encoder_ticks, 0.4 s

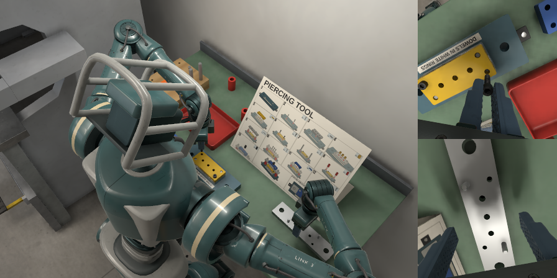R joints 98 81 -116 128 -101 76 -34, 324 -332 57, 0 -1 -100, -99 13 0, 76. L joints 110 31 -113 129 -85 70 46, 315 92 118, 0 1 -100, 74 67 1, 12. Torso joints 419. Base. Camera -225 -448 1160, 44 41 -80, 66 -75 -2
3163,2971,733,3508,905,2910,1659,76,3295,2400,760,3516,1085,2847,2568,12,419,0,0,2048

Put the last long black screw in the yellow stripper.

3163,2972,733,3508,905,2910,1659,76,3273,2400,745,3512,1058,2832,2569,0,419,0,0,2048
